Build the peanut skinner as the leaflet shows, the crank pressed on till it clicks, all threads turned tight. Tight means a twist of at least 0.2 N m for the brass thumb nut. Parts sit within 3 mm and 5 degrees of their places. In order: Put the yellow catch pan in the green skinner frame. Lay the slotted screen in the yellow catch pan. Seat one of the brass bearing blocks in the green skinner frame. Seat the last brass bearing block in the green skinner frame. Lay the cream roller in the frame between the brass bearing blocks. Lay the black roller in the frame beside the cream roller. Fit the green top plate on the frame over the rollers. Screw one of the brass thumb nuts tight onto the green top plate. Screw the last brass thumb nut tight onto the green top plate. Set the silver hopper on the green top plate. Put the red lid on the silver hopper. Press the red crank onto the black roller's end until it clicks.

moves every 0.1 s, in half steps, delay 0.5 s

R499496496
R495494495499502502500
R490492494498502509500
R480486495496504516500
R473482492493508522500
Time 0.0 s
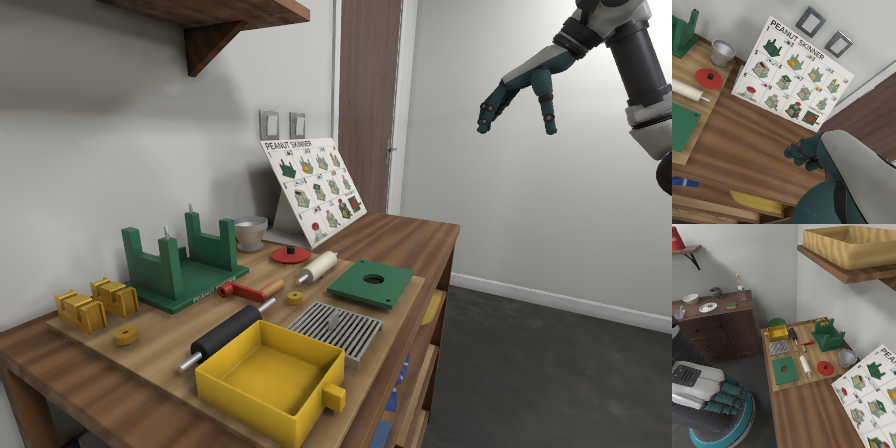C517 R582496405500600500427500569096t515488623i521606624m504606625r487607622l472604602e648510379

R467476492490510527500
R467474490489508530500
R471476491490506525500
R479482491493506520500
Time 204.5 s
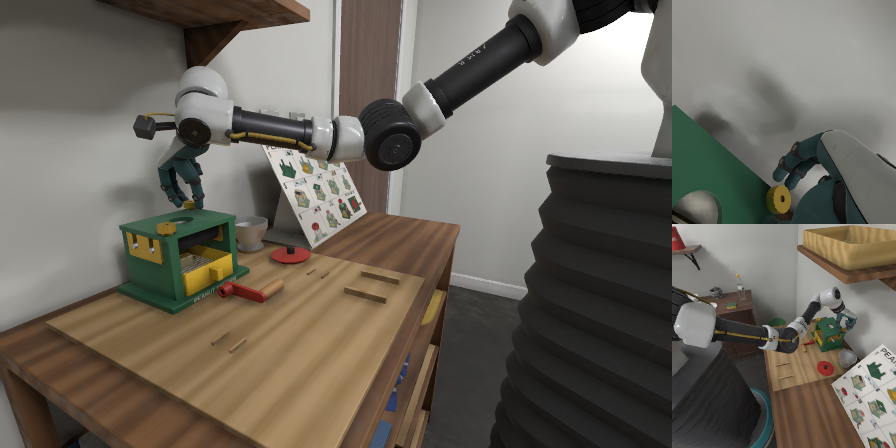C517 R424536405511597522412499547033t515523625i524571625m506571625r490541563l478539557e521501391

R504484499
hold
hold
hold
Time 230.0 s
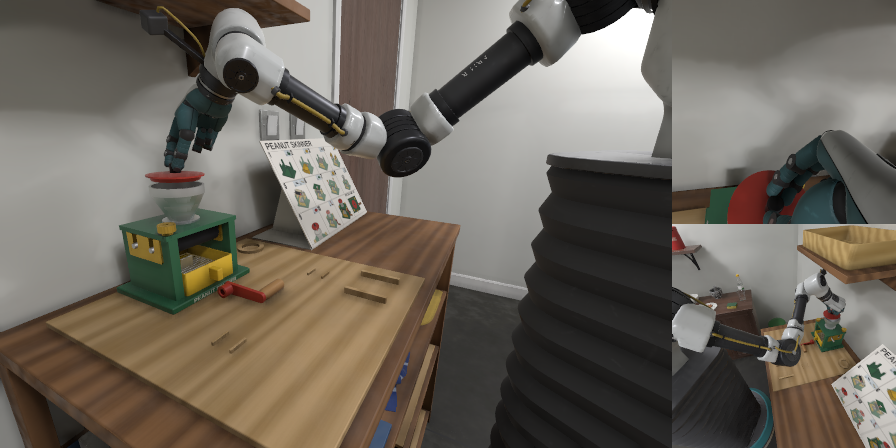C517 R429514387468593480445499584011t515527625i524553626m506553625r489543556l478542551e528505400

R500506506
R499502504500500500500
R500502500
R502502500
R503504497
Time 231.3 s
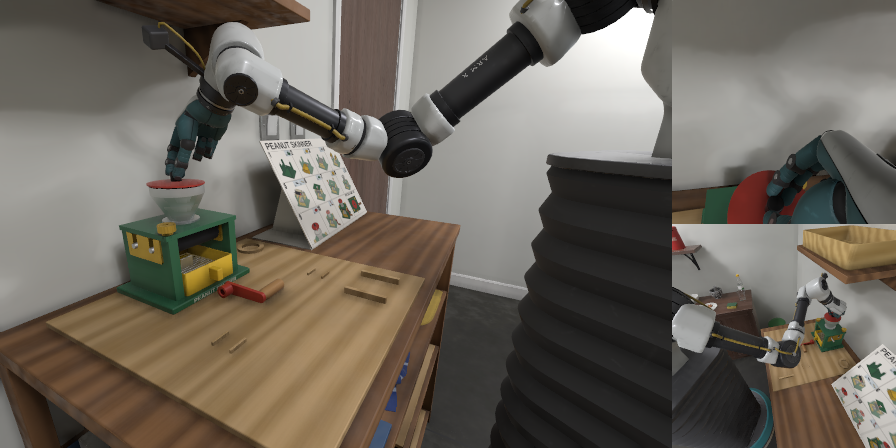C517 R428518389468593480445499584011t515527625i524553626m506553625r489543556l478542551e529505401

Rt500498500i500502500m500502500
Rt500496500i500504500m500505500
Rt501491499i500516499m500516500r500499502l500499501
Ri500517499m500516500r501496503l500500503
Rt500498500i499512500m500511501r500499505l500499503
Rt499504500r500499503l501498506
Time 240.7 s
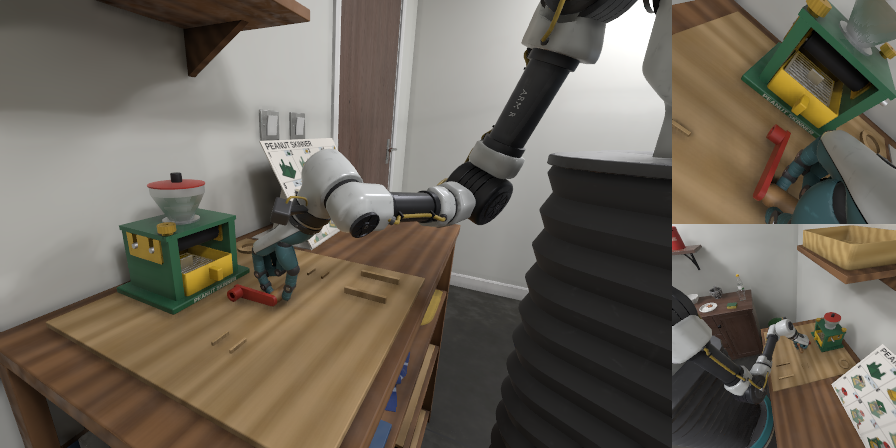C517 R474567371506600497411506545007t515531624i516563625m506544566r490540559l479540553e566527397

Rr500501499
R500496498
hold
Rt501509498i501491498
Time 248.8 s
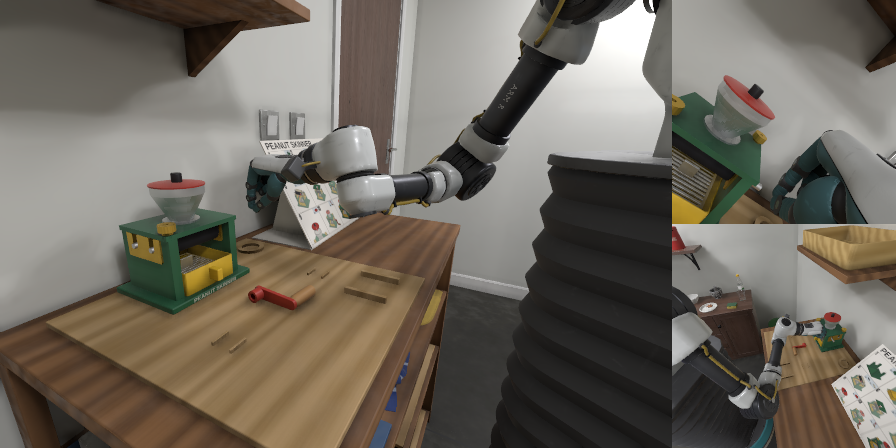C517 R460535394456584532426446541000t515543624i517554625m507543573r490540564l479539558e565519415

R510542442479502474500
R508536451482502478500
R507526461487502481500
R505516472490500486500
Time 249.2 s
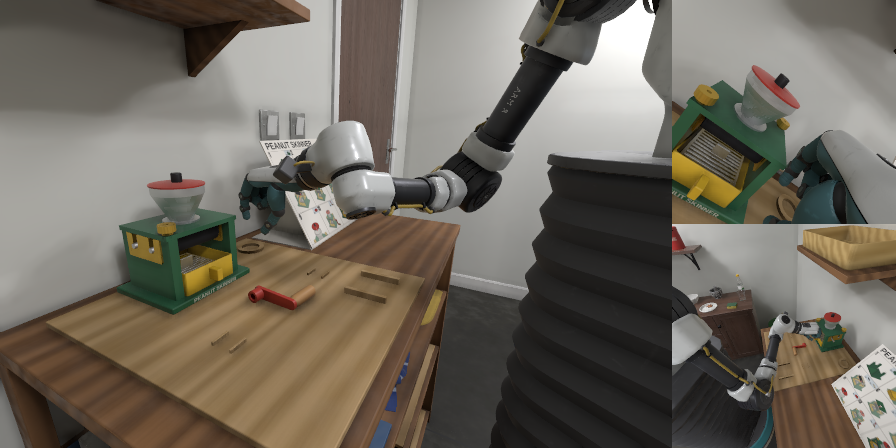C517 R462541386468592523421460546020t515522624i515571625m507543574r490540566l478539559e564524405

R504508483494500493500
hold
hold
hold
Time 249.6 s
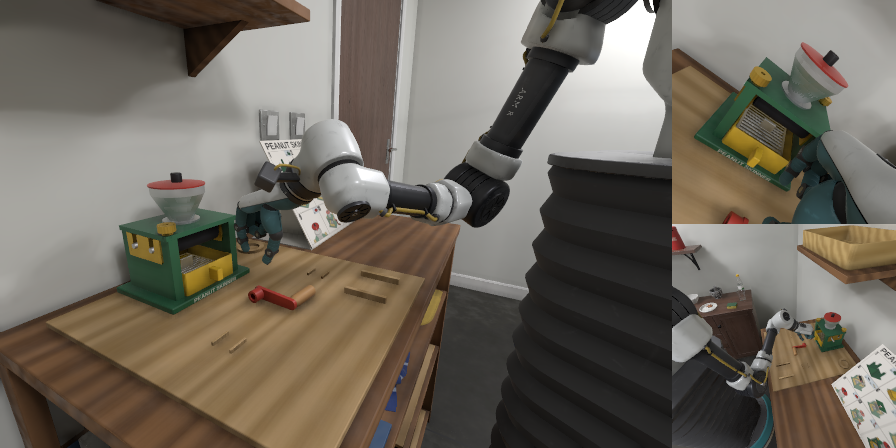C517 R465551374485598510416483552021t515522624i515572625m507543574r490540566l478539559e562527393

hold
R502498500
hold
hold
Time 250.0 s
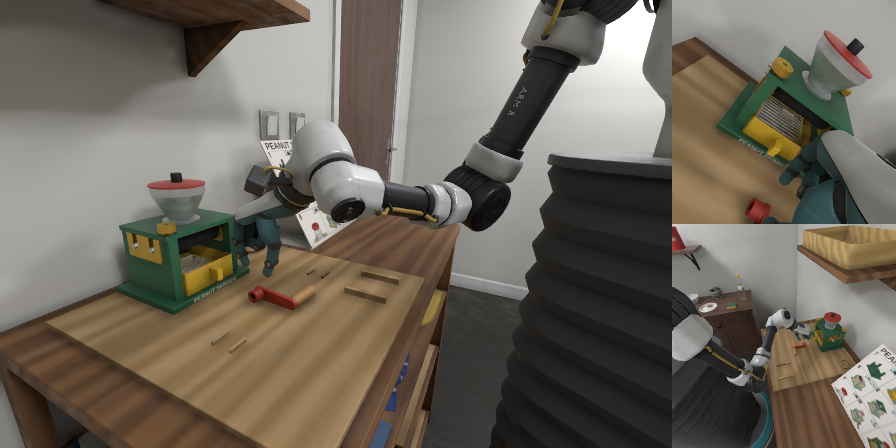C517 R465554370492600505416491553021t515522624i515572625m507543574r490540566l478539559e561527389

hold
R500510502
R499526502
R499542502
R498548500
R498544500
R498534500
R500520500500500500500
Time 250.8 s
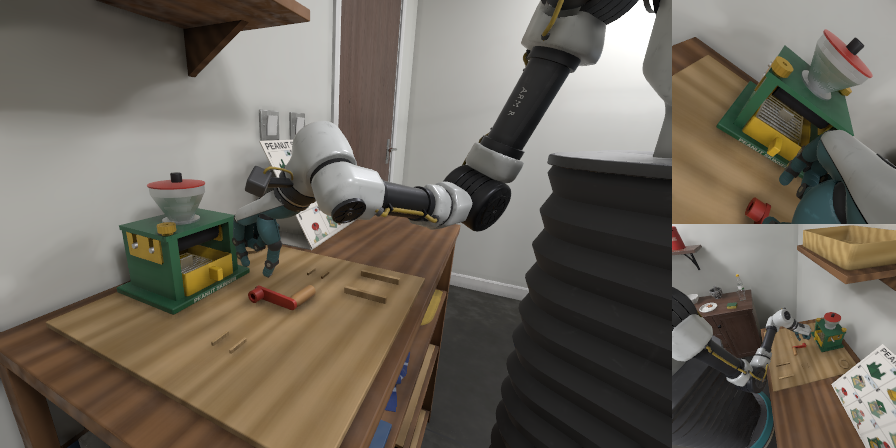C517 R465554370492600505415490553021t515522624i515572625m507543574r490540566l478539559e561527390

R502510500
hold
R502500500
hold
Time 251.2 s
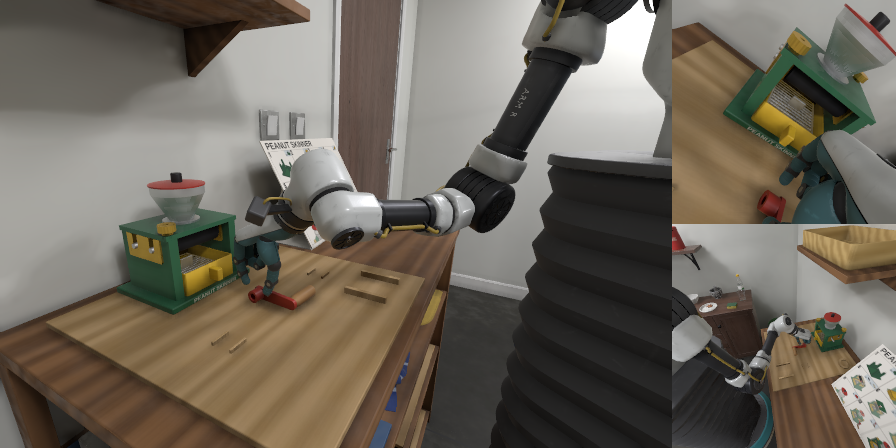C517 R465564371492600505416491553021t515522624i515572625m507543574r490540566l478539559e563528389

hold
hold
R500496498t500505500i500496500
hold
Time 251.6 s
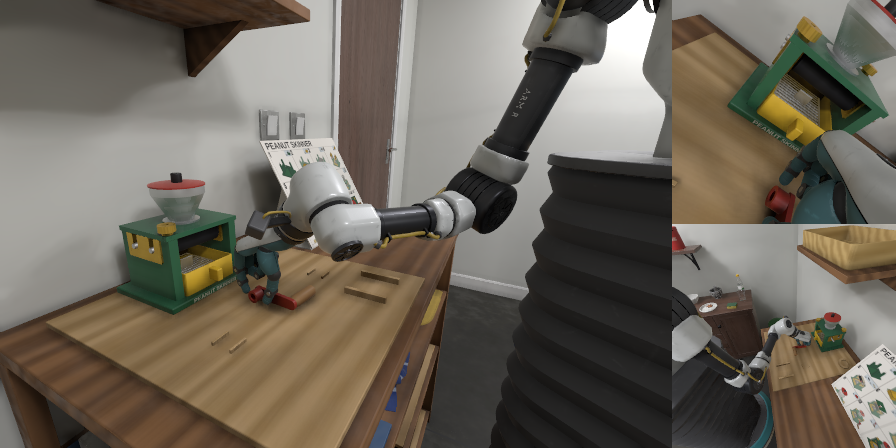C517 R465567371492600505415491553020t515522624i515572625m507543574r490540566l478539559e563528388

Ri500496500
Rt500504500i500495500
hold
Rt500503500i501495500
Rt500503500i501495500
Rt500503500i501495500
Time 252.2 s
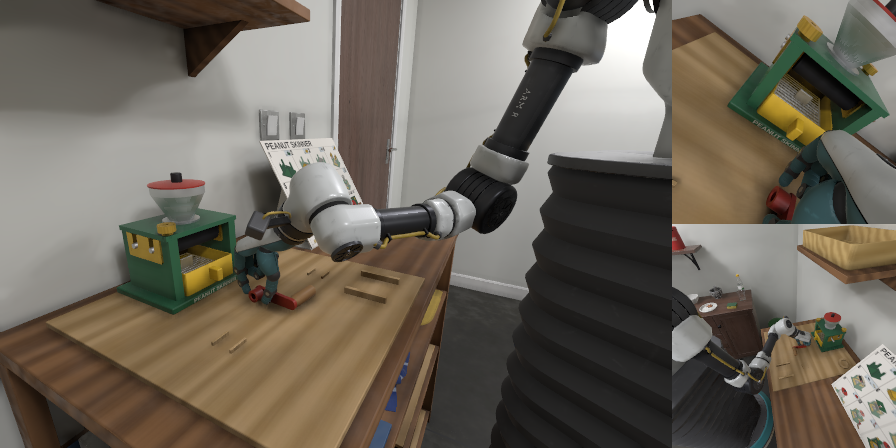C517 R464567371492600505415491553016t515525624i515569625m507543574r490540566l478539559e563528388

Rt500504499i500494498
Rt501515495i502485494m500500498r500501498l501500498
Rt502525490i504476489m500500497r500500497
Rt503528489i505475489m500500497l501500497
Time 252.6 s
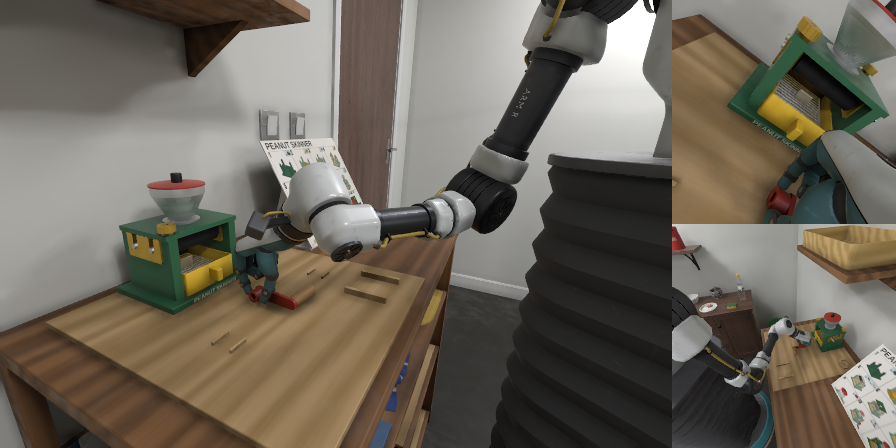C517 R464567371492600505416491553010t515529624i515565626m507543574r490540566l478539559e563528388

R501494498m500500497r500500497
R501488498m500500497r500500497l501500498
R501476498m500500497r500500497l500500498
R502460500m500500497r500500497l500500498
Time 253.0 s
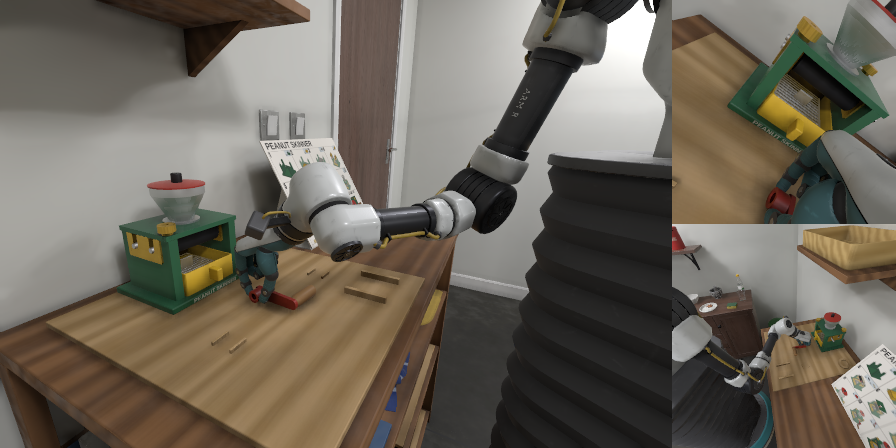C517 R464567371492600505416491553007t515530624i515561625m507543573r490541565l479539558e563528388

R504446499
R505436497500500502500m500500497r500501497l500501498
R510430498503500505500t503526490i505476490m500500497
R517426502508500508500t502523492i504479492l500501498
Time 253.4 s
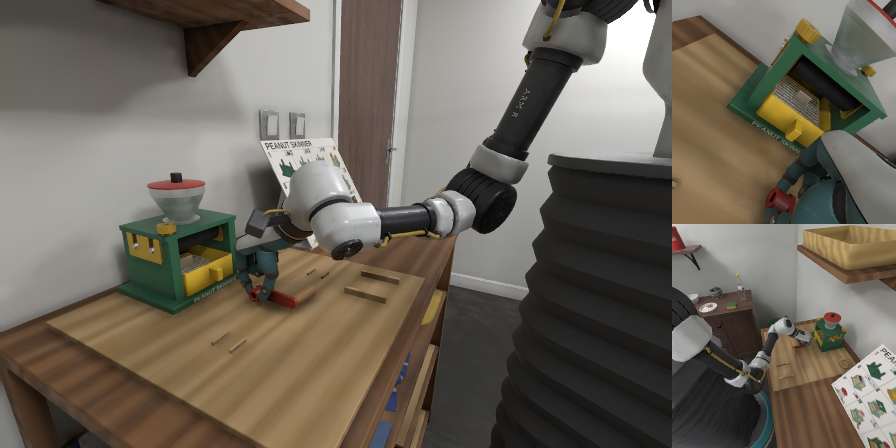C517 R464566371492600505416491553006t515531624i515561625m507543569r490540561l479539555e563528388

R522432513512500514500t502525490i504477490m500501498r500501498
R521440526515500519500t503526490i505475489l500501499
R515450542518500522500t503527489i502473488m499501499r499501499
R502462557521502526500t506526489r499502499
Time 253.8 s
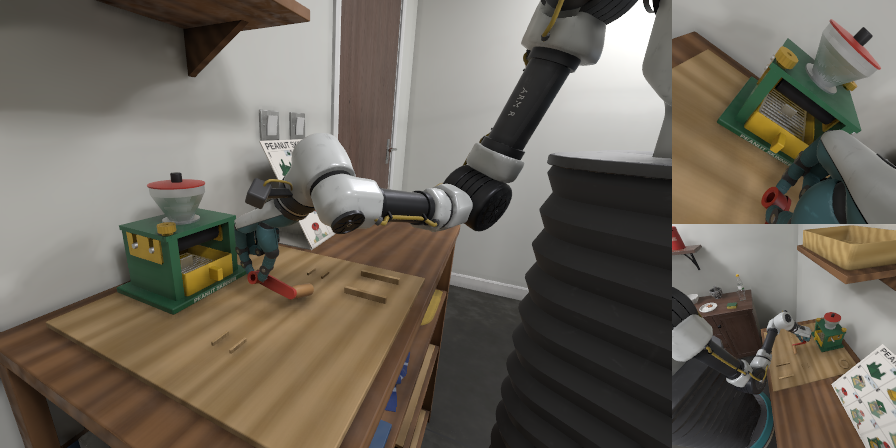C517 R465556371491599505416490553004t516532623i516559624m507544566r490541558l479540553e562527390

R488476569523502527500t504521491
R475492574524500529500
R466502577524500529500t501497503i499505503m500499511r500497510l501498509
R459510574522500530500t501498503i498505503
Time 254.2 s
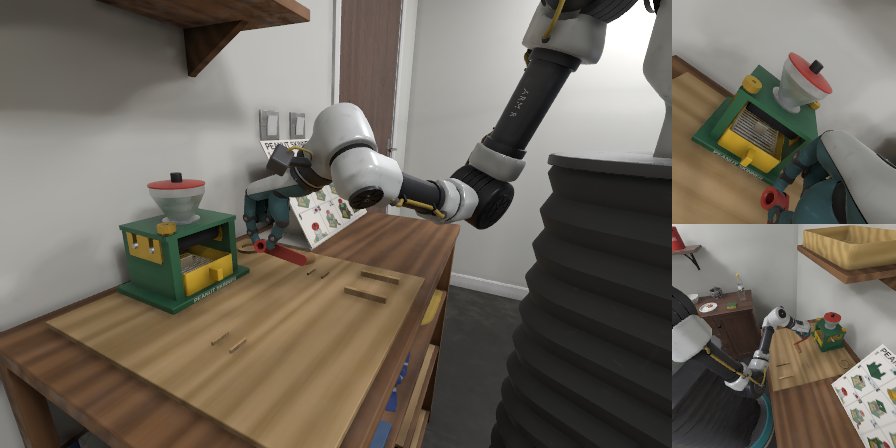C517 R468543375480597514418476551002t513534623i517558625m507544564r490542556l478541551e564527393

R453516567522500530500t501499503i499503503
R451522562521500528500t501503501i500498501r500500503l500500502
R466516537515500519500i500496500
Rt501513495i502487495m500500499r500500499l500500498
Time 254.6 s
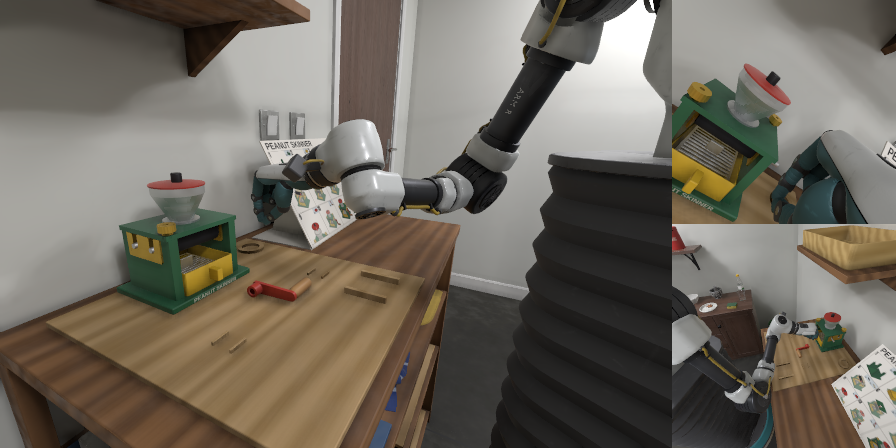C517 R465539390463588528425453546000t514541621i518550622m506545563r490543556l478541551e567523407

R498498499t502523490i504477489m500500497r500500497l501500497
Rt502524490i504477489
Rt502514495i502486494m500500497r500500497l501501497
Rt502509497i501492497m500500498l500500498
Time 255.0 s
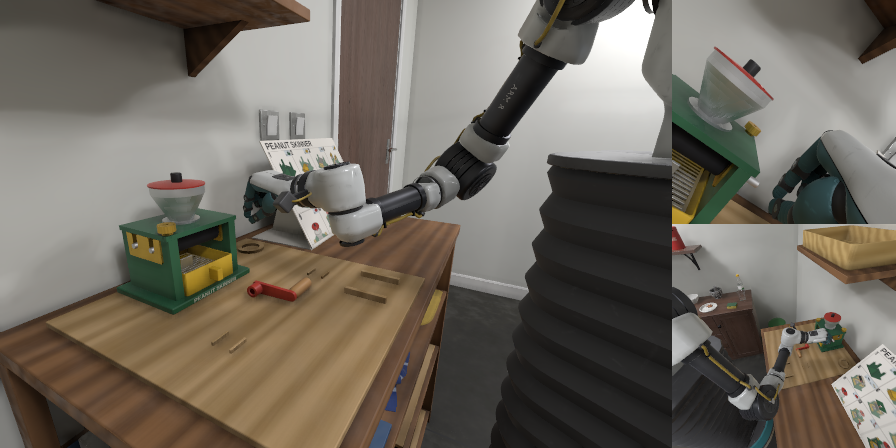C517 R455542404447575541436434538000t515540625i517554626m506544574r490540566l479539560e566518416

Rt501500499i501502500m500499503
Rt500480503i500522504m499502523
Rt498461502i503538502m499529549r500500502l501500501
Rt501451499i506546498m500554548r500501503l501500502
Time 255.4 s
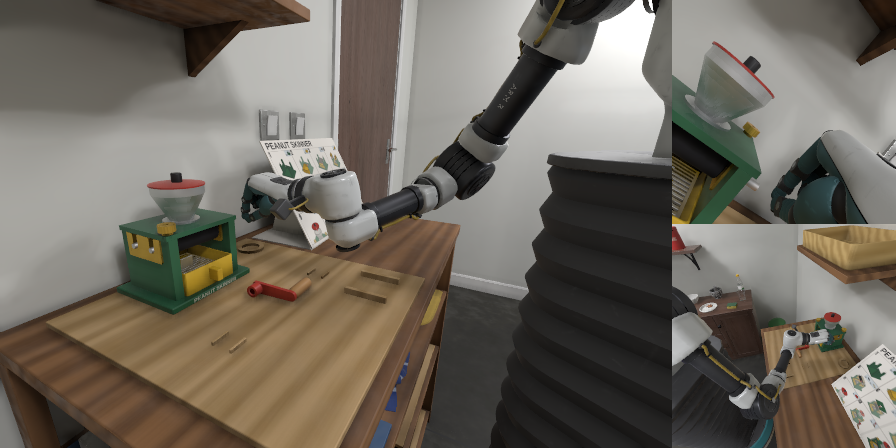C517 R454543405446573541437432537000t514543624i517552625m506544571r490540563l479539557e565518416

Ri505530496m501553529r500501504l500500502
Rt502480497i505519496r500500502l500500502
Rt500491498i502507498m501516500r500500502l500500502
Rm500510500
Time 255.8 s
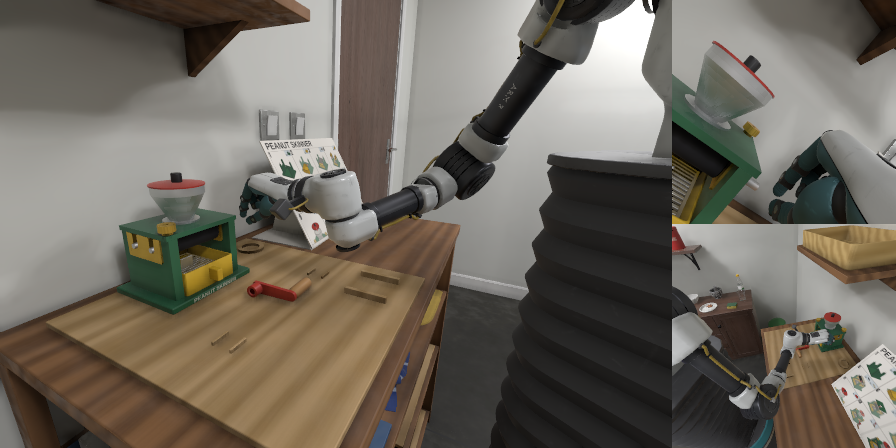C517 R454543405446573541437432537005t514533626i517565628m505543585r490540562l479539556e565518416

hold
hold
R506496492497500497500t500507502i500490502m500493500
R513494486496500493500t500512502i500484502m500488500
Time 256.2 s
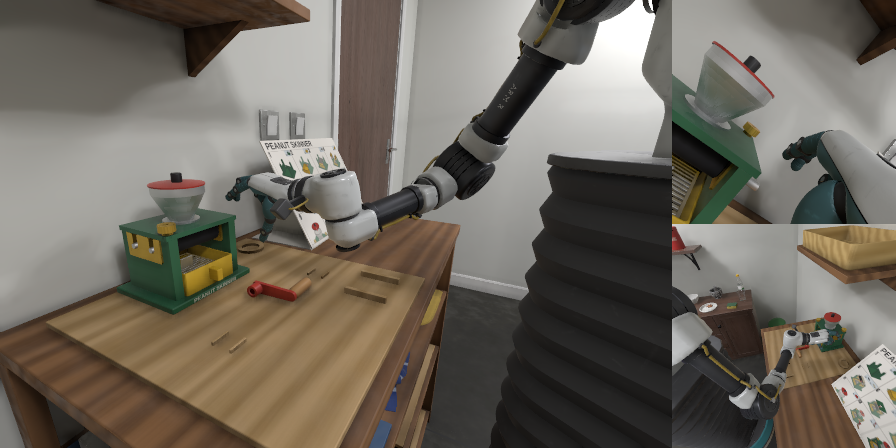C517 R454543405446573541437432537096t515490624i523605624m506598625r490540565l479539558e565518416

R523490476491500488500t500512501i500486501m500489500
R529490468488500484500t500511500i500490500m500489500
R537488458484500477500t500509500i500491500m500488500
R543488450481500474500t500511500i500490500m500488500
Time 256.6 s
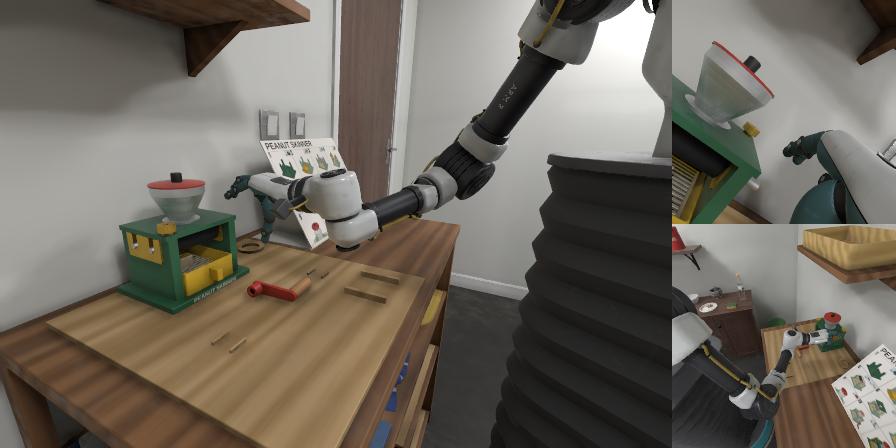C517 R454543405446573541437432537096t515487623i524606624m506606626r490540566l479539559e565518416

R543490442478500470500t500511500i500491500m500488500
R538496439478500470500t500510500i500490500m500488500
R526506438478500470500t500510500i500494500m500490500
R512516441478500470500t500509500i500494500
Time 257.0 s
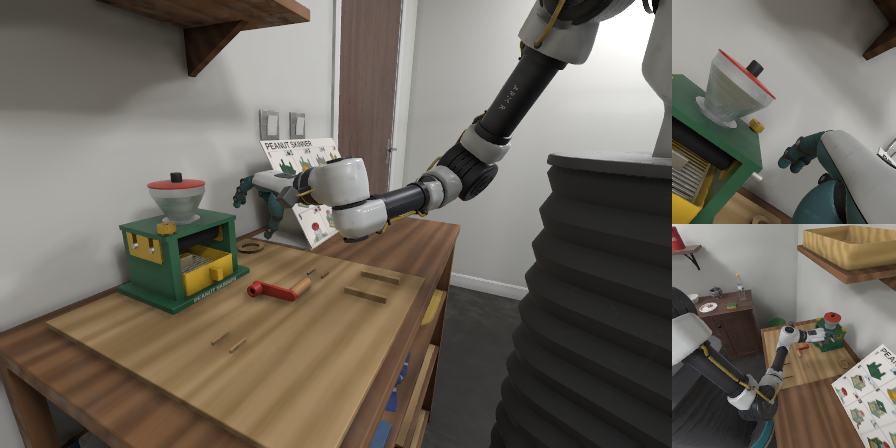C517 R459542400453580536431441541072t515502625i523588626m506591626r490540566l479539559e567519416

R497528447478500470500t500502499i500496499m500498499r500500499
R483536457478500470500t501511498i500491498m500493498r500500498l500500499
R474538471481500474500t500503499i500497499m500498499r500500499l501500500
R473534482484500479500t501510498i500496499m500495499r500500498l500500499
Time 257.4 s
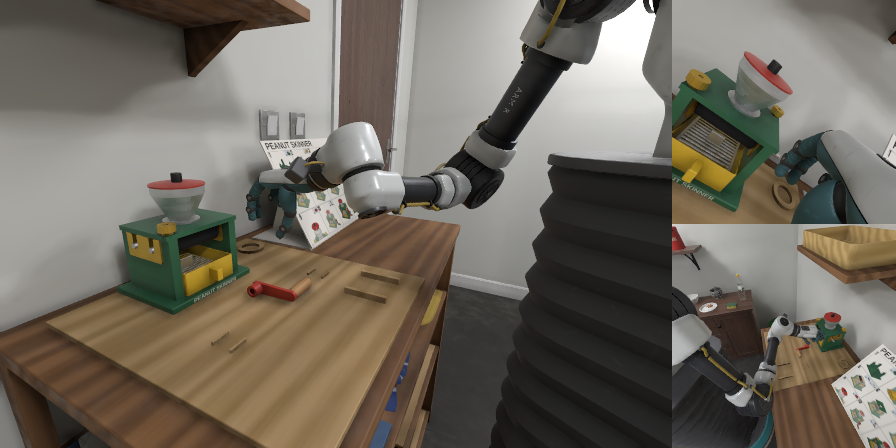C517 R467541388470593523421462549046t515515625i523576626m506576626r490540566l479539559e567522410

R479524491488500486500t500497501i500504501m500503501r500500501l500500501
R484514494492500492500
R493506498497500495500
hold
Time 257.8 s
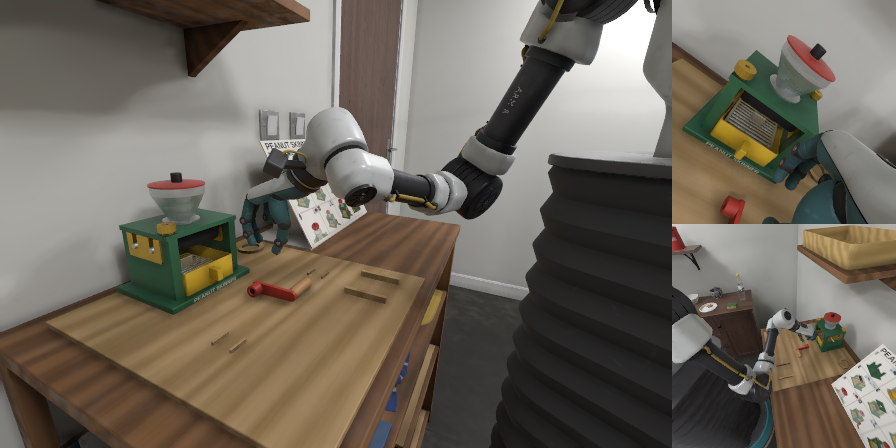C517 R467548378490599508416487553029t515524624i523568625m506569624r490540565l479539559e562525400

R502496500500500500500
hold
hold
R501512498
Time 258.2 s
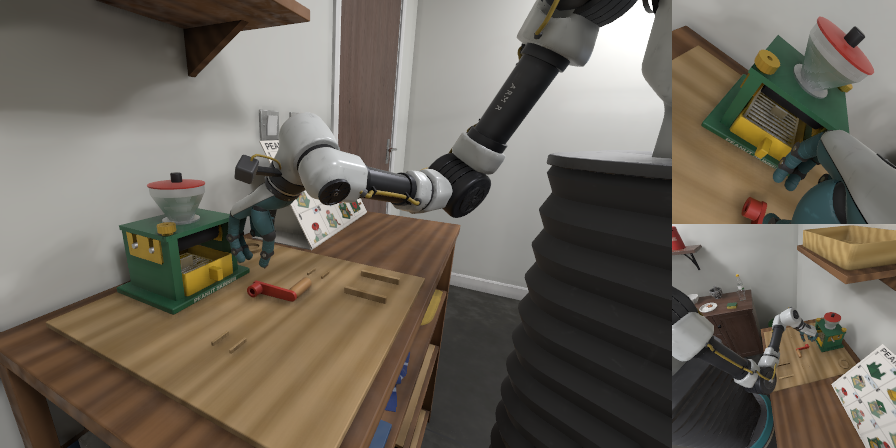C517 R463553376499600501415499553032t515524624i523570625m506570625r490540566l478539559e555523398

R501526498
R502542500
R502548500500498502500
R502546500
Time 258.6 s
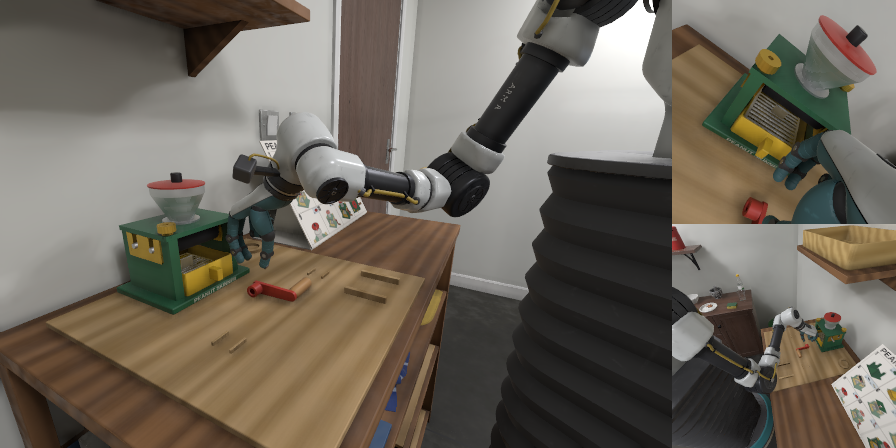C517 R463553376500600500415500553033t515523624i523571625m506571625r490540566l478539560e555523398

R501534498
R501522498
R501512498
hold
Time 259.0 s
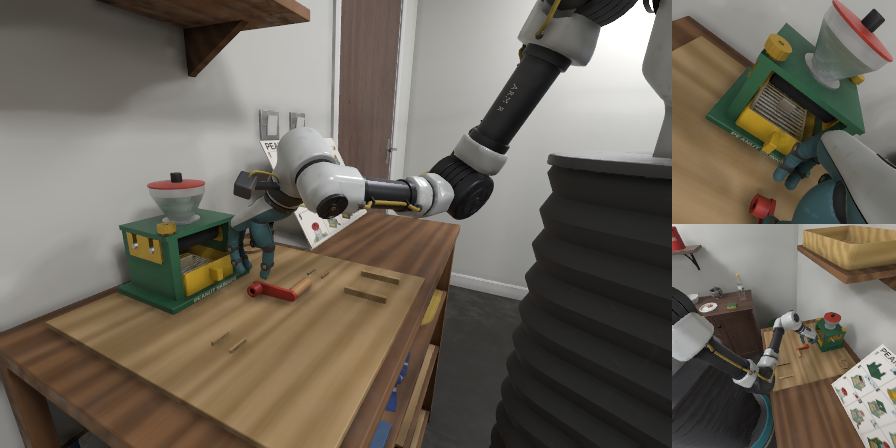C517 R463560376500600500415500553033t515523624i523571625m506571625r490540566l478539560e556524397

hold
hold
Rt500506500i500495500m500495500
hold
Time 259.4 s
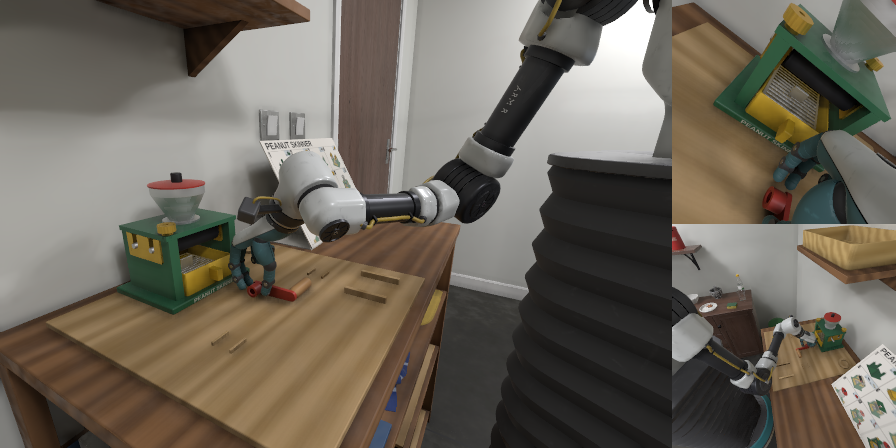C517 R463567376499600501415499552033t515523624i523571625m506571625r490540566l478539560e559525395

Ri500495500
Rt500504500i500495500m500495500
Rt500504500i500495500
Rt500501500i500494500m500498500
Rt500499500i500494500m500501500
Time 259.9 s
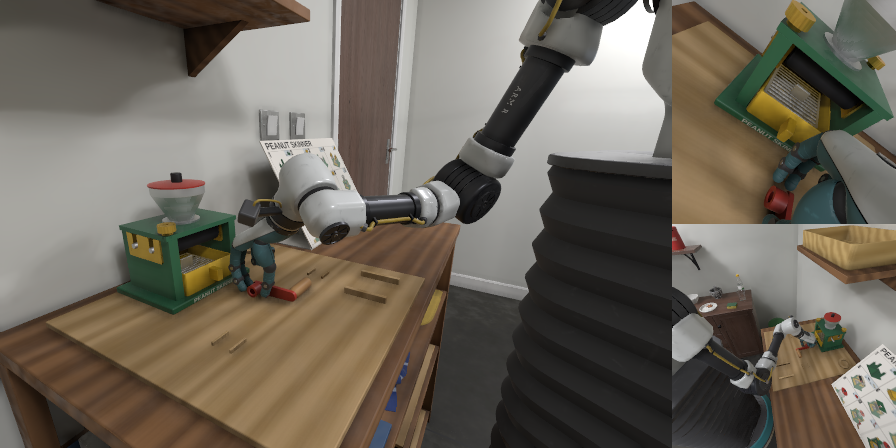C517 R463567376499600501415499552028t515525624i524569626m506569625r490540566l478539560e559525395

Rt500508498i500497499m500496499r500500499l501500499
Rt501517495i499495497m500493497r500500497l501500497
Rt502524492i498492496m500490496
R502496500t502521493r500500497
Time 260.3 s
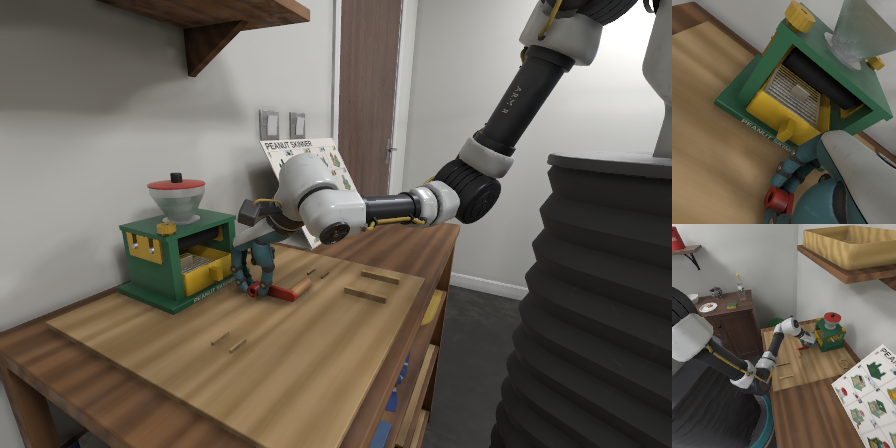C517 R463567376499600501415499552020t515529625i524563626m506565626r490540566l478539560e559525395

R502492500r500500497l500500498
R501486498i499490497l501500498
R501482498r500500497l501501498
R500480498r500500497l500501498
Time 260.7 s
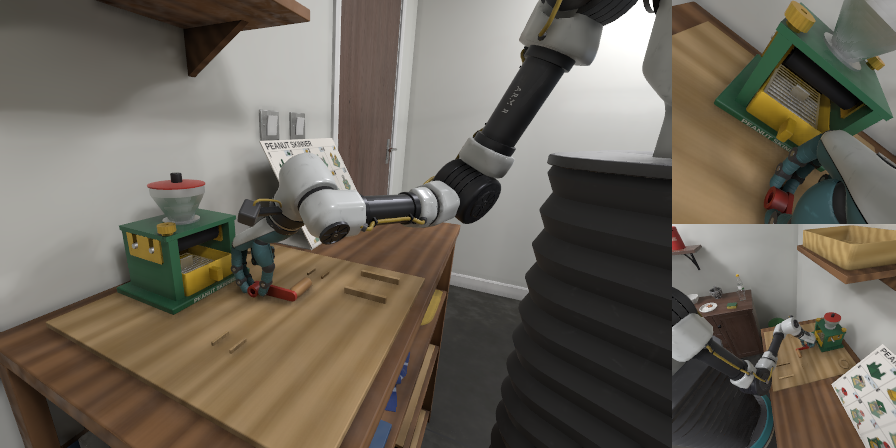C517 R463567376499600501415499552017t515530624i524562625m506564625r490540564l479539558e559525395

R500482500
R501488498i498491497r500501497l500500498
hold
R501496498t503520493l500501498
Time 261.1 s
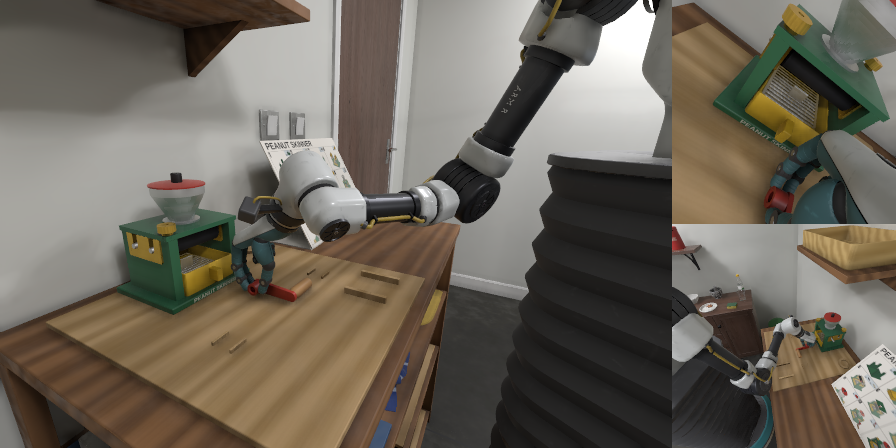C517 R463566376499600501415499552017t515531624i524561625m506563625r490540561l479539555e559525395

hold
Rr499501499
Rt502524492i499489497m499490496
R501492498t503531487i498485495m499486494r499502499
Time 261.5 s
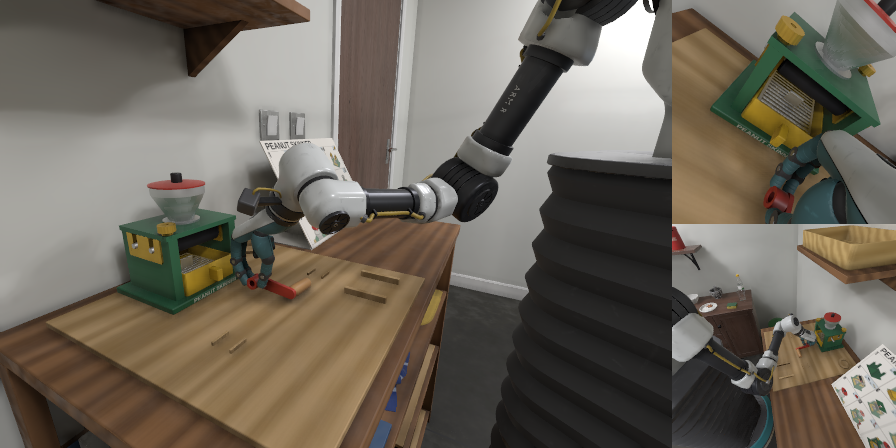C517 R463564376499600501415499552016t515531624i524561625m506563625r490541558l479540553e558525396

R501488498t503532486i498484494m499485493
R502482500t503533485i497483493m499484493
R502478500
R502476500500500498500
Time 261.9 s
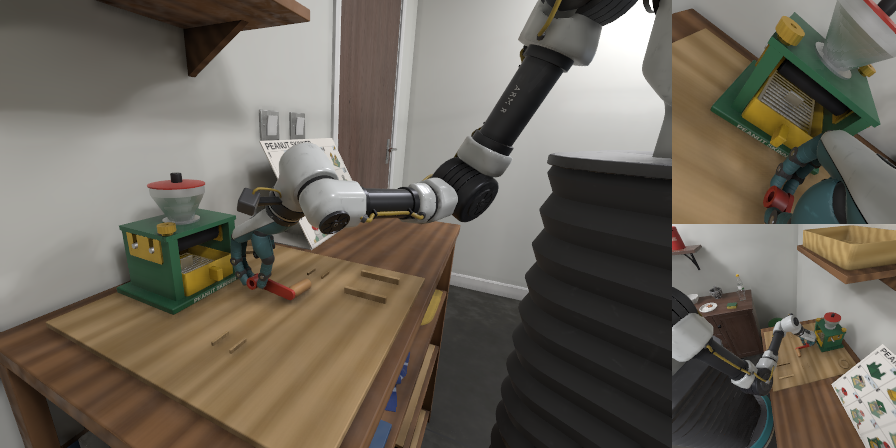C517 R463563376499600501415499552016t516531624i523561625m506563625r490541556l478541551e558525396

R501476498
R500480500
R500484498
R501490498
